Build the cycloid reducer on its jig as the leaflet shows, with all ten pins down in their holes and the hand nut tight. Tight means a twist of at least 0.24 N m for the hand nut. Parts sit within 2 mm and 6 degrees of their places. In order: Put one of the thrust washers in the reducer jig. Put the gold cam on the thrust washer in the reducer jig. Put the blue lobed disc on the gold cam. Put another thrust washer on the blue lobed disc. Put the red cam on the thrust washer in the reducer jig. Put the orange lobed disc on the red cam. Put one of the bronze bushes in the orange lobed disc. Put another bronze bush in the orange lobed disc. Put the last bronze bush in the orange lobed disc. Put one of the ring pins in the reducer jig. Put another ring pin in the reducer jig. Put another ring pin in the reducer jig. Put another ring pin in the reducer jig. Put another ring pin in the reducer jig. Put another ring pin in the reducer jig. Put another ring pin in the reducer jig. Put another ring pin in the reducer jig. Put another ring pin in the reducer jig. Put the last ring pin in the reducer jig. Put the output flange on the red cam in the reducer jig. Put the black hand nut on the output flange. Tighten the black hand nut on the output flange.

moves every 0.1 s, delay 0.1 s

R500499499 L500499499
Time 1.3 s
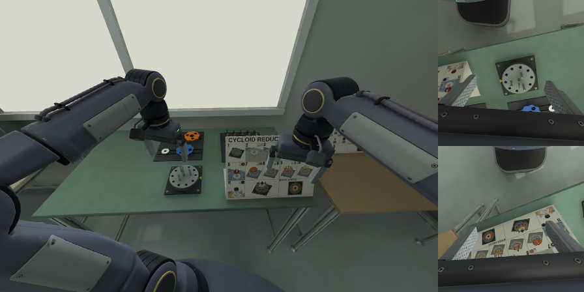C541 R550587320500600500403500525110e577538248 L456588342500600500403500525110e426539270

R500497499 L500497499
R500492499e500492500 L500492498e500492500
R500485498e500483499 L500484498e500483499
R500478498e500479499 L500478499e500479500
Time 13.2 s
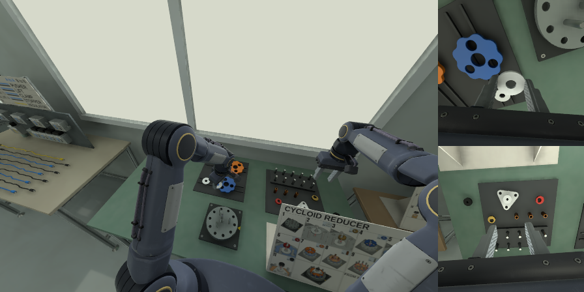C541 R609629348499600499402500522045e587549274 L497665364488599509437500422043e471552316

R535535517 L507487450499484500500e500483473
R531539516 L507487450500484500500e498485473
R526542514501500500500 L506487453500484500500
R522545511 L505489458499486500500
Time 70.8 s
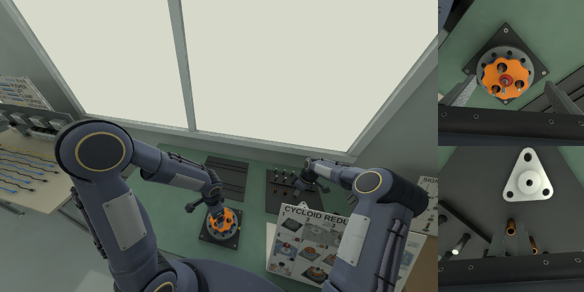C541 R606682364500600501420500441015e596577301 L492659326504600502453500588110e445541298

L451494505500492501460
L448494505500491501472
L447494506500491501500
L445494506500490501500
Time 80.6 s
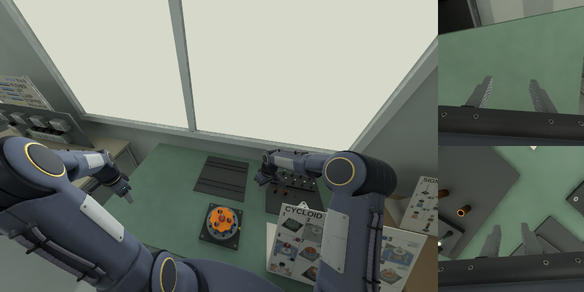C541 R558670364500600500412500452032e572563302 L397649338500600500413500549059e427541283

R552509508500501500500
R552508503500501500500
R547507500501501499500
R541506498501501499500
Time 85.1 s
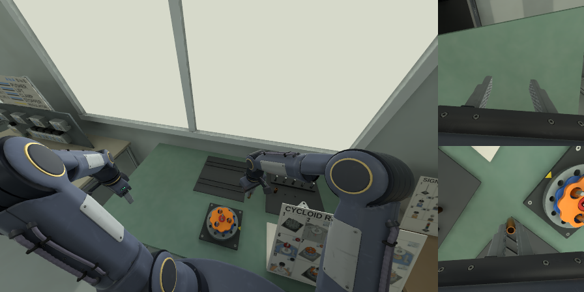C541 R533660349501600501413501451015e563553294 L397649338500600500413500549059e427541284

R452500479500499500500
R453500480500499500500
R459499482500499501500
R466499485
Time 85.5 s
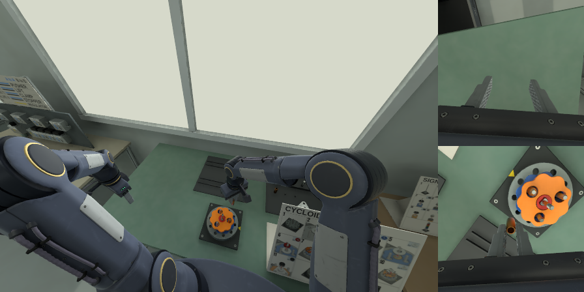C541 R512660341501600501413501450015e552552294 L397649338500600500413500549059e427541284

R476499489
R486499493500499500500
R493499496
hold
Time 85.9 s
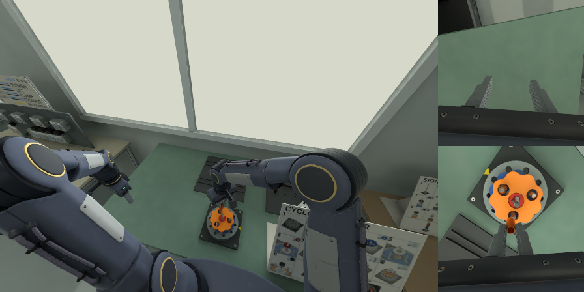C541 R501660336500600500414500449015e545552293 L398649338500600500413500549059e427541284

hold
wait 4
R502500499
hold
R501499498
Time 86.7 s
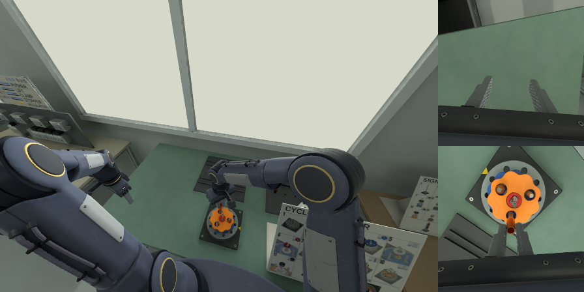C541 R501660336500600500414500449015e545552293 L398649338500600500413500549059e427541284

hold
R500500499
R501504499
R501508499
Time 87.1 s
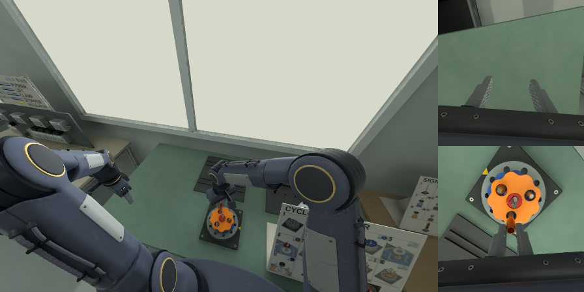C541 R501660336500600500414500449015e545552293 L397649338500600500413500549059e427541284

R501511498
R501513498
R501513499
R501512499
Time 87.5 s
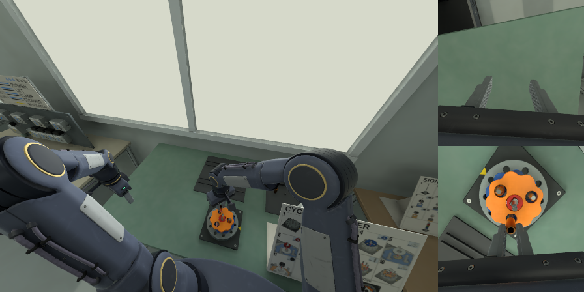C541 R501665336500600500414500449015e544554295 L398649338500600500413500549059e427541284

R500511499
R500511499
R500512499
R501511499
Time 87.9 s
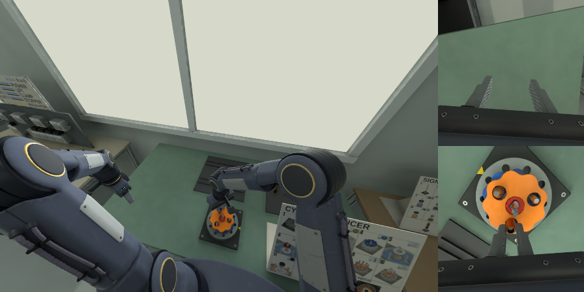C541 R501670336500600500414500449015e542557298 L398649338500600500413500549059e427541284

R501509499
R501506499
hold
hold
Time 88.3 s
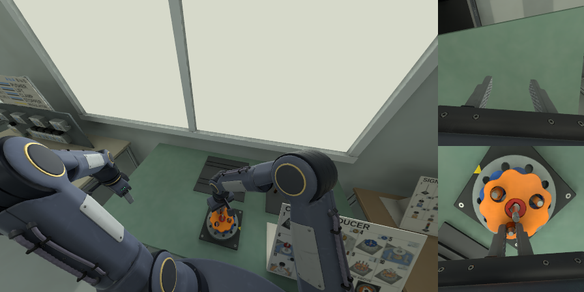C541 R501674336500600500414500449015e540559299 L398649338500600500413500549059e427541284

R501500499500501500510
R501500499500501500509
hold
hold
